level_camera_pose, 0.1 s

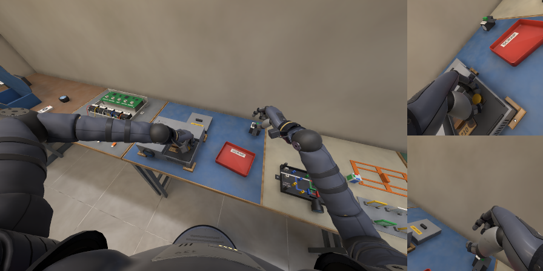R 224 411 432, -38 77 52, 4 -55 84, 16, tips 15 25 125, 15 68 126, 6 44 75, -10 40 66, -22 39 59. L -79 551 377, 0 100 0, -61 0 -79, 17, tips 14 -31 124, 24 -63 125, 6 -63 125, -10 -43 56, -22 -42 51. Base. Head 4 50. Camera 634, 0 77 64, 100 0 0
R556603358462577552504445584016t500500500i500500500m500500500r500500500l500500500 L480638344500600500439500421017t500500500i500500500m500500500r500500500l500500500 B500500500 E500500

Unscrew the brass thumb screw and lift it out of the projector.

L480638345500600500476500403002t504486496i498509497m500504499l501500500
